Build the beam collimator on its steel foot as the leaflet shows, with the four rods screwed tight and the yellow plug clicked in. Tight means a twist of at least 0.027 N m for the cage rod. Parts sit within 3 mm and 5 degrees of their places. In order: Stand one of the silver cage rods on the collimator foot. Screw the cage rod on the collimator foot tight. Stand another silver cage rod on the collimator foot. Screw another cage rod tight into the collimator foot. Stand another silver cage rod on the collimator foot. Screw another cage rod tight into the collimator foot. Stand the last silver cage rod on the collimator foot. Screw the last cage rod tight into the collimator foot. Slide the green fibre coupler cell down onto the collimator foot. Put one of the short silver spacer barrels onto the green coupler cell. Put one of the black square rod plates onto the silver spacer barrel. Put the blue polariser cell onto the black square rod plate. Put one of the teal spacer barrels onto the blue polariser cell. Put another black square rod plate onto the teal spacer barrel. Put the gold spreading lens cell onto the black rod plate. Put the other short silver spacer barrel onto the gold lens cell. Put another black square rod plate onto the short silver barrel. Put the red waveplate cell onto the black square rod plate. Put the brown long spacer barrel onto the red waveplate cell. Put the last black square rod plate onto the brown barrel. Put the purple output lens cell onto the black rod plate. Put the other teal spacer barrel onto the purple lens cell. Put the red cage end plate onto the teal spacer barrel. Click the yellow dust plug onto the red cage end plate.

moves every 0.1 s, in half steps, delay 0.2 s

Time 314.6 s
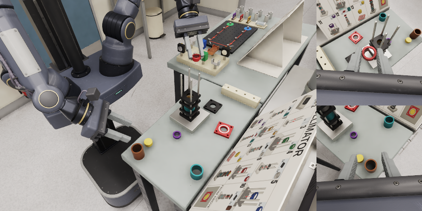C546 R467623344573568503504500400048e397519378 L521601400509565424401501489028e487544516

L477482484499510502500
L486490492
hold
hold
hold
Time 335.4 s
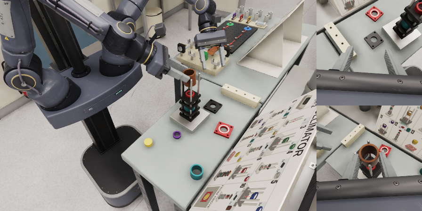C546 R513604381579561501502500400039e406520397 L542625416509571430401500488062e497555518

R496510498
hold
R496502500
hold
hold
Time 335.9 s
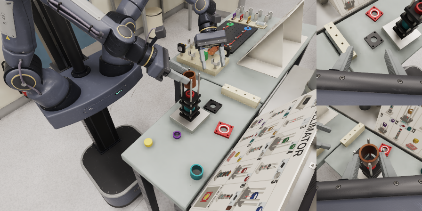C546 R513606381579561501502500400039e408520398 L542625416509571430401500488062e497555518

R498498499
R498504499
R498518499
R497528501
R497532501
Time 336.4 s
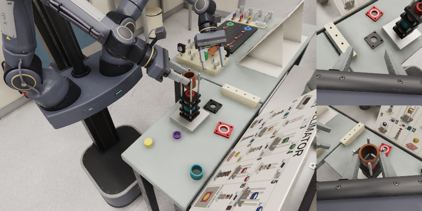C546 R513607381579561501502500400039e408521398 L542625416509571430401500488062e497555518

R496526498
R496518498
R496508498
R497502501
hold
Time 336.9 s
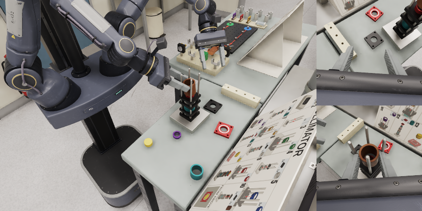C546 R513614381579561501502500400039e414524403 L542625416509571430401500488062e497555518

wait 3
R496500500
R496502500
R496506500
R496506500
R497508501
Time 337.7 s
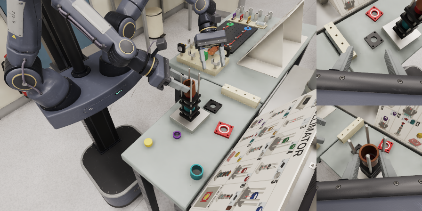C546 R513614381579561501502500400039e414524403 L542625416509571430401500488062e497555518

R497508501
R498506499
R496504500
hold
R497500501
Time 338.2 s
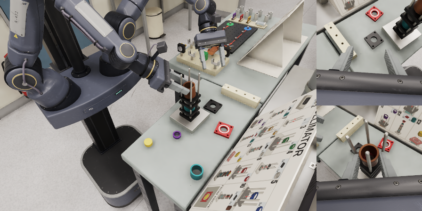C546 R513617381579561501502500400039e416525405 L542625416509571430401500488062e497555518

hold
hold
R496498498500500500507
hold
hold
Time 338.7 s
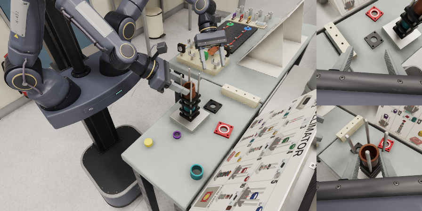C546 R513617381579561501502500400039e417526405 L542625416509571430401500488062e497555518

R497498501
hold
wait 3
R485498500 L496504494504496502500
R472494499 L497510486508490501500
R460488498 L499516478512482503500
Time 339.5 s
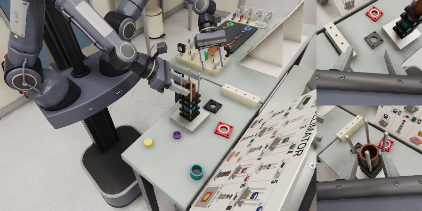C546 R513617381579561501502500400046e417526405 L542625416509571430401500488062e497555518

R450484494 L498520473516478504500
R447480482 L499524471520474504500
R451478466499500502497 L499524471520472504500
R470496453500498504500 L498520473517474505500
R491516450 L497518477515478506500
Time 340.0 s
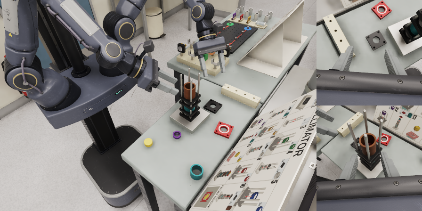C546 R502614380579561501502500400046e408521404 L542630410517579441404499472062e499541501

R501528451499498502497 L500518480513480505500
R503530462499498502500e539518490 L497516481511482505500
R503528473 L496512483511484505500
R505530478 L496510483511484505500
R507530479500500500500 L496512483510482507500
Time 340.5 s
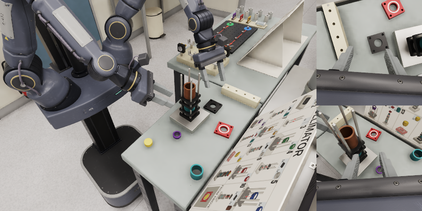C546 R499617368578563502503499400040e411522396 L542635404523586455411499454062e499532479

R506528481 L498516480512480507500
R504528484500498500503 L497518477514478508500
R504524486 L496520474514478508500
R502514490500500500500 L497518477513478510500
R500506496 L495516481511480509500
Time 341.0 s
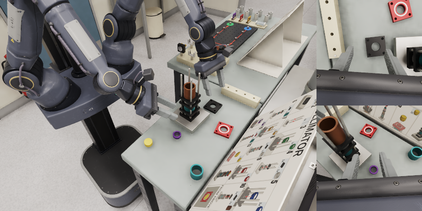C546 R502626362577564503504500400040e420527393 L542640398523593470422499438062e494527455

R498500499500500500497 L496512483508484506500
L497508488507488505500
L497504492503492503500
R497498501500500500497
hold
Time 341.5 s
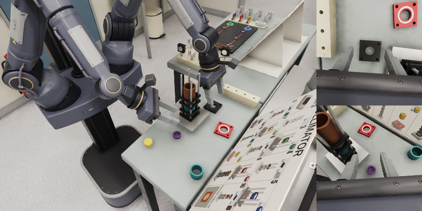C546 R502628361577564503504500400042e422529392 L542644393520596482433500426062e488529435

hold
R497500501
hold
R497498501500500500503 L498498499502500501500
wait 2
L496514500e501508483
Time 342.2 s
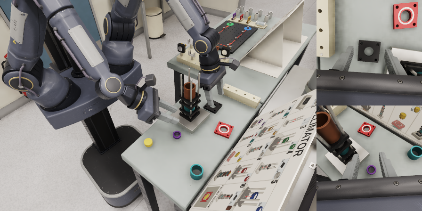C546 R502628361577564503504500400039e422529392 L541645393520597483434500425062e488529434

R497500501500500500503 L495528502e503514473
R498500499500500500497 L496536500e506518470
L496534500e509520473
R497498501 L496530500e509518478
L497522501e507514483
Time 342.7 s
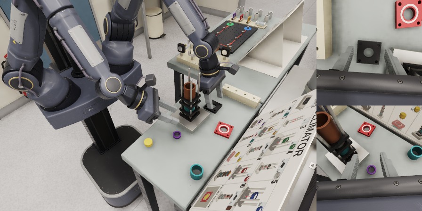C546 R502628361577564503504500400042e422529392 L541649393519597484434500425062e488532429

L497516501e505510487
L497508501e502508490
R496498500500500500497 Le500504494
hold
hold
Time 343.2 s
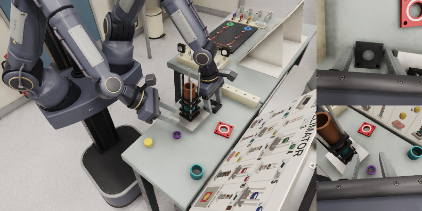C546 R502628361577564503504500400039e422529392 L541656393519597484434500425062e490535425

hold
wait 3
L499498502e498502495
Le496502494
hold
hold
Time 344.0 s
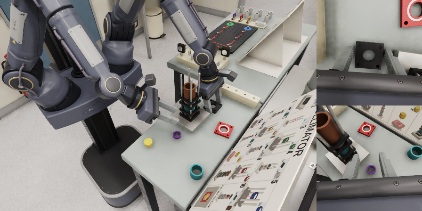C546 R502628361577564503504500400039e422529392 L541656393519597484434500425062e489535424

hold
L498498499500500500460
L498498499500500500460
L497498501500500500460
hold
L497498501498500499460
L498498499500500500490
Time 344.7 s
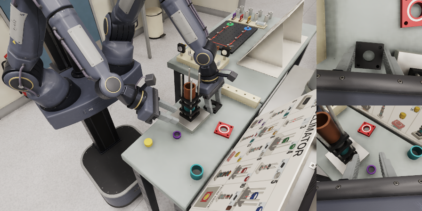C546 R502628361577564503504500400039e422529392 L541656393519597484434500425054e489535424

L498498499500500500490
L497498501501500498490
hold
L497498501500500500500
hold
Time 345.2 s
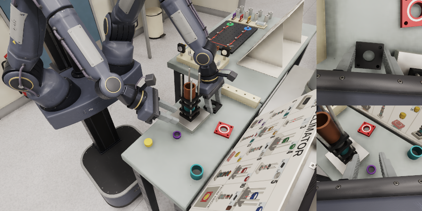C546 R502628361577564503504500400039e422529392 L541656393520597483434501425053e489535424

hold
hold
L497480501
L498460506e474482500
R497498501 L497444523e462472508
L495438542e462464527
